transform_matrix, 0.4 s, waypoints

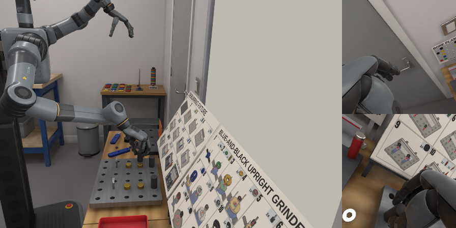R 464 -456 891, 1 -3 -100, 84 -54 3, 20, tips 17 28 124, 25 64 125, 6 65 125, -14 43 56. L 512 33 1384, 0 0 -100, -100 0 0, 96, tips 17 13 122, 29 -106 123, 6 -107 125, -18 -107 121. Base. Camera 159 -1385 1412, 41 85 -32, 91 -42 4
right matrix: 0.540 0.842 0.015 0.464 0.842 -0.539 -0.026 -0.456 -0.014 0.026 -1.000 0.891; gripper: 0.020; thumb: 0.017 0.028 0.124; index: 0.025 0.064 0.125; middle: 0.006 0.065 0.125; ring: -0.014 0.043 0.056
left matrix: -0.001 -1.000 0.000 0.512 -1.000 0.001 0.000 0.033 0.000 0.000 -1.000 1.384; gripper: 0.096; thumb: 0.017 0.013 0.122; index: 0.029 -0.106 0.123; middle: 0.006 -0.107 0.125; ring: -0.018 -0.107 0.121
base: 0.000 0.000 0.000

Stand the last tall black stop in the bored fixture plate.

right matrix: 0.526 0.850 0.022 0.479 0.851 -0.525 -0.031 -0.437 -0.015 0.035 -0.999 0.929; gripper: 0.032; thumb: 0.017 0.022 0.124; index: 0.026 0.070 0.125; middle: 0.006 0.072 0.125; ring: -0.014 0.041 0.062
left matrix: -0.001 -1.000 0.002 0.512 -1.000 0.001 0.000 0.033 0.000 -0.002 -1.000 1.384
